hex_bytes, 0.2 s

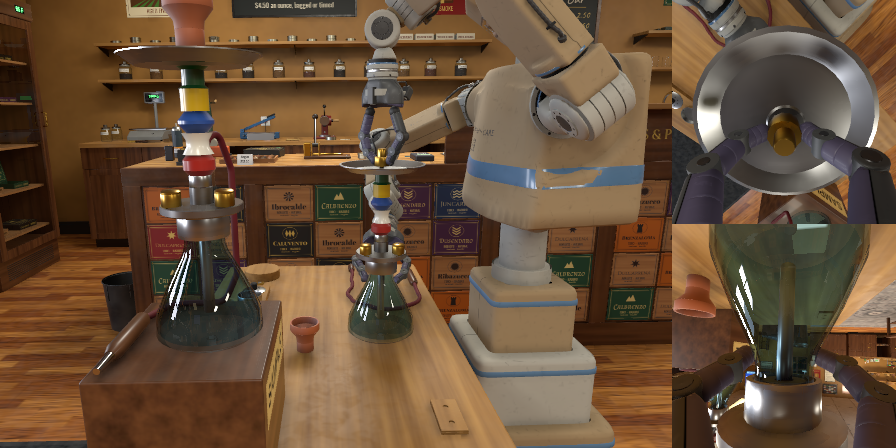R 90 342 991, -13 46 -88, 99 0 -14, 50, tips 0 -33 145, 0 34 146. L 89 92 984, 0 100 0, 72 0 -69, 23, tips 0 20 145, 0 -19 146. Base. Camera 462, 0 22 97, 100 1 0

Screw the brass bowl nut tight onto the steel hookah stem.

800800800800800800B91800800800800800800809804803802807D22EF1800800800800800800800800800
